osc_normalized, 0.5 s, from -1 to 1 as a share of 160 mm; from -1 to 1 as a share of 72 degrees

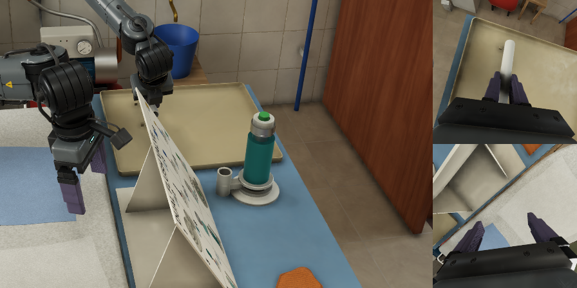R 463 -62 240, 6 13 -99, 37 -92 -10, 94. L 195 433 67, -35 39 -85, 61 79 11, 23. Base. Camera 1155 -758 1030, -44 69 -58, 81 58 8

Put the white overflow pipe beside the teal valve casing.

[0.000, 0.000, 0.000, 0.000, 0.000, 0.000, -1.00, 0.416, -0.136, 0.161, -0.027, -0.274, 0.064, 0.98, 0.000, 0.000, 0.000]
